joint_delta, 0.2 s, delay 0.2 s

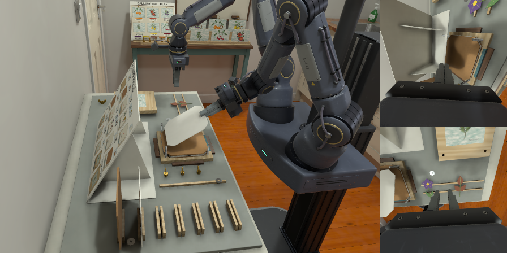R joints -16 21 -24 101 -14 57 1, 444 -277 159, 0 0 -100, -2 -100 0, 20. L joints -47 43 14 131 -107 66 56, 383 -36 147, 84 -2 -54, -54 1 -84, 1. Torso joints 533. Base. Camera 636 825 656, -20 -82 -53, -98 19 7

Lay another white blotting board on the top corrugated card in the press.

L482582475509431567603499 B500500500
